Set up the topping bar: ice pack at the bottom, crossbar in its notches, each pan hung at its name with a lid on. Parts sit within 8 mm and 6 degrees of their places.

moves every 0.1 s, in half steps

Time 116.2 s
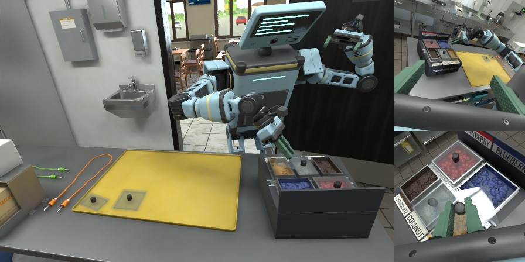C527 R574615411556574464447499415019e479587475 L657548519437531429422481560110e725601561

R585480517499462498500
R584486519500462500500
R586490519500464500500
R588496520500464500500
R586514519500466500500
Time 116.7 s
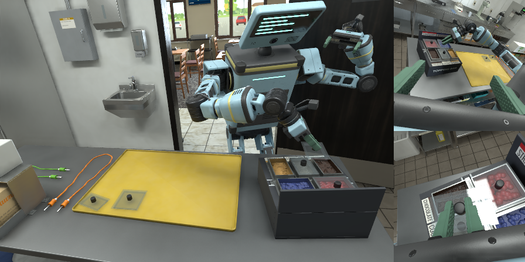C527 R595612416565574484477499403019e497587468 L657548519437531429422481560110e725601561

R584536519498470499500
R567552514498478499500
R537554508500488500500
R514542504501496498500
hold
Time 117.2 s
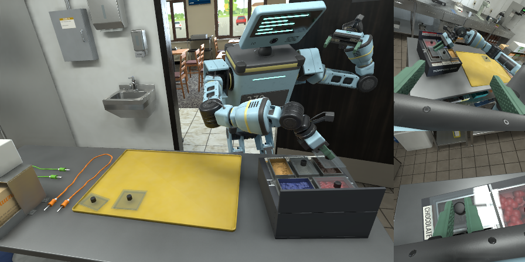C527 R610624419568574495494499400019e510593466 L657548519437531429422481560110e725601561

R498504499500500500500
hold
hold
R502514501499500502500
R502528501501498504500
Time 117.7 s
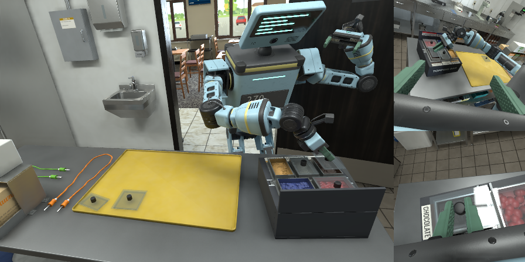C527 R610626419567574495495499400019e511594466 L657548519437531429422481560110e725601561

R500532500501498504500
R500524500
R500514500
hold
hold
R500502500500500500514
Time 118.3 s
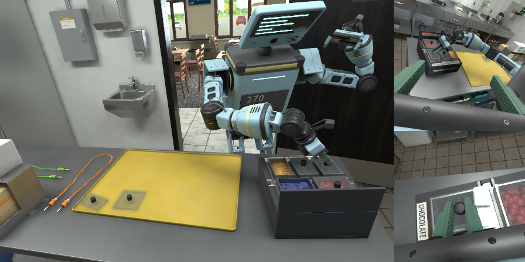C527 R610630419566575496495499400019e512596466 L657548519437531429422481560110e725601561

hold
R500500500
hold
R500494500
R500474500
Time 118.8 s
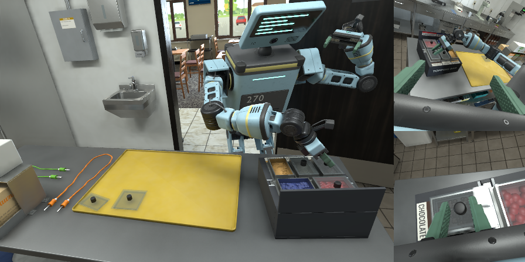C527 R610631419566575496495499400033e512596466 L657548519437531429422481560110e725601561

R494450500
R466438503500502500500
R434442505500504500503
R409464506500506500500
R397488505500510500505
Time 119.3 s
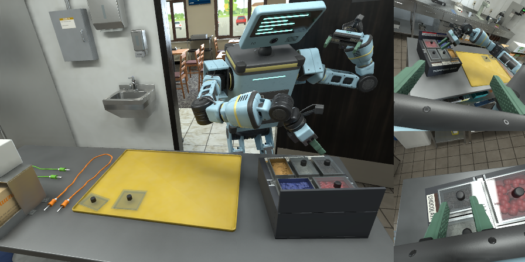C527 R597617420565575494492499400036e500590467 L657548519437531429423481560110e725601561

R393506506500514500500e400500531
R395510506501518498503
R395514504502522499500
R395518504502522501503
R395520504500522500500
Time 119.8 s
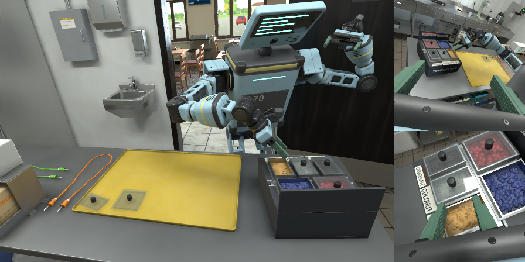C527 R568620422564575482474499403044e474591479 L657548519437531429423481560110e725601561

R395520504500522500500
R393520504500520500500
R395522504500520500500
R395522504501522498500
R393520504501522498500e444486570
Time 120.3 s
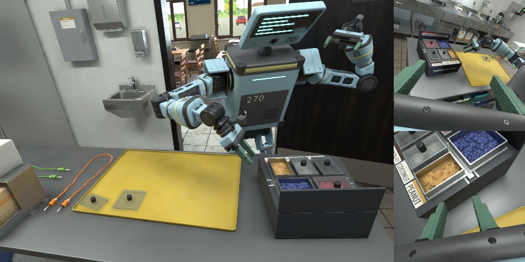C527 R539626423559574469455499411044e454592497 L657548519437531429423481560110e725601561

R393520506500522500500e450482567
R395520506500522500500e457484567
R395524506502522501500e464486565
R394518502500522500500
R393522504500522500500
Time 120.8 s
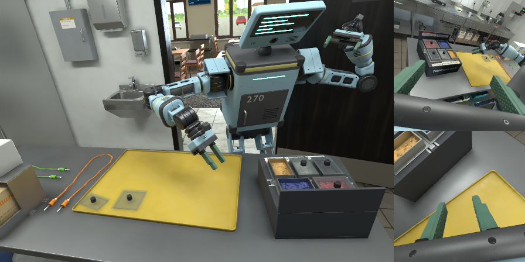C527 R513630425553574459439500421044e443587515 L657548520437531429422481560110e725601561

R393522506500522500500
R393520506501522498500
R393520506501522498500
R393520504500522500500
R393520504500522500500
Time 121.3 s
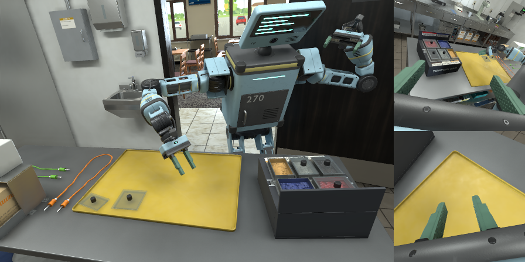C527 R480637427543574448422500437044e438582529 L657548519437531429422481560110e725601561

R393522506500522500500
R393520506500522500500
R391520505500522500500
R390520507500522500500
R392522508498520499500e497504512
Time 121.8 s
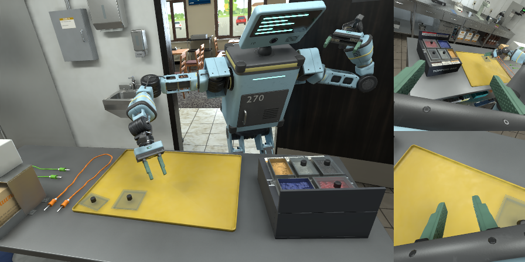C527 R450642429531574440411501454044e437578535 L657548519437531429422481560110e725601561

R395520506498518499500
R395520506500516500500
R396518507500512500500
R417518506
R441512503
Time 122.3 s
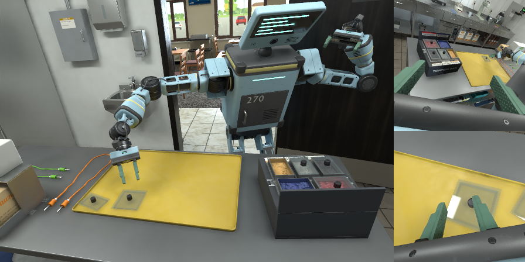C527 R423647431525573436406501465044e437581533 L657548519437531429422481560110e725601561

R468506502499502502500
hold
hold
R500500500
R501504496
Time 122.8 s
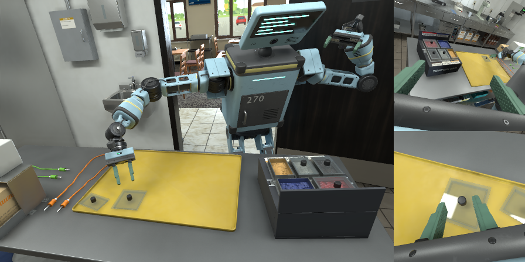C527 R419648431524573436406500466044e438582532 L657548519437531429422481560110e725601561

R505518481500498500500
R511532466501496502500
R513548466
R508554477
R503548490
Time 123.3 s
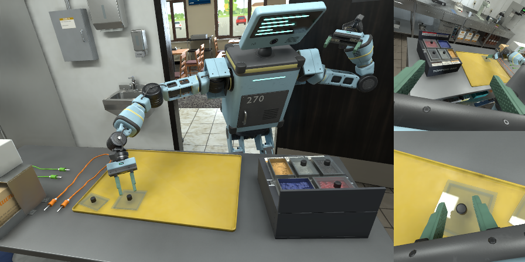C527 R421658424524574437407500464044e440588523 L657548519437531429422481560110e725601561

R501532498
R500516500
hold
hold
hold
R500500500500500500470
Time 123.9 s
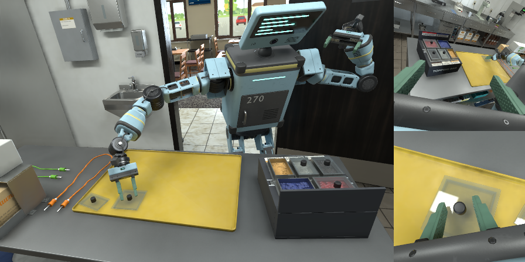C527 R421662424524574437407500464044e441590521 L657548519437531429422481560110e725601561

hold
hold
hold
hold
hold
R502486501500500500492
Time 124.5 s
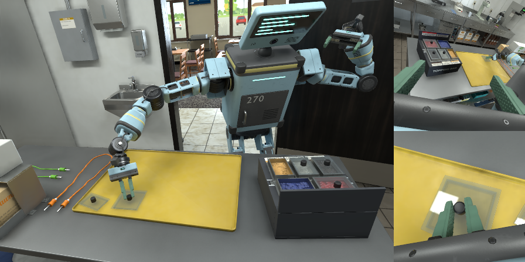C527 R421662424524574437407500464019e441590521 L657548519437531429422481560110e725601561

R506460500
R529444493
R564444486
R590452481
R599458478498498499500
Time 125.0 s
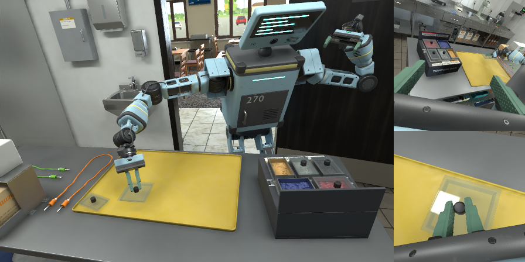C527 R434650421523574437407499465019e439585527 L657548519437531429422481560110e725601561

R601464478499496498500
R601468478501496498500
R602472476
R604474477500498500500
R603474479e507502473
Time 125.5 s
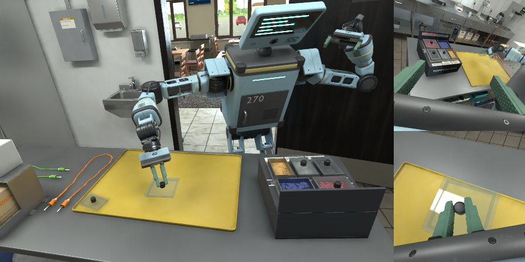C527 R462641415525573437407499462018e439585525 L657548519437531429422481560110e725601561

R603474479500496500500e511502466
R604472477e516504459
R603480479
R602472476501498498500
R603474479501496498500
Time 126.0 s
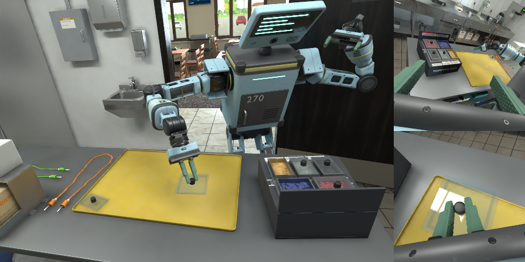C527 R490634408527573438408499460018e444586513 L657548519437531429422481560110e725601561

R603474479
R603474479500498500500
R603474479500498500500e540498438
R604474477500496500500
R604474477
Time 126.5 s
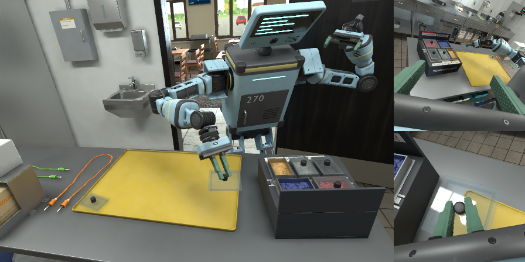C527 R518627402529573438410499457018e454588496 L657548519437531429422481560110e725601561

R603474479500498500500
R601476478500498500500
R603476479498496499500
R604478477
R604482477500498500500e579490447
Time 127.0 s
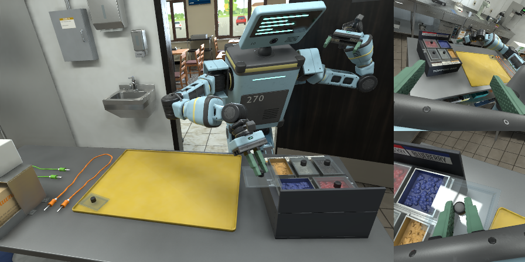C527 R547621395530573438411499455018e472588480 L657548519437531429422481560110e725601561

R605492479e582490452
R603500479500498500500
R586518482
R558528487
R529532493
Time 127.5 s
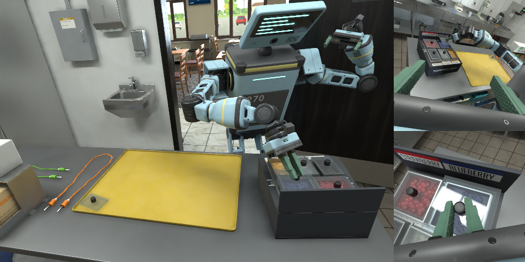C527 R571623390531573439411499454018e492588469 L658548519437531429422481560110e725601561

R509516498
hold
hold
hold
R501514498
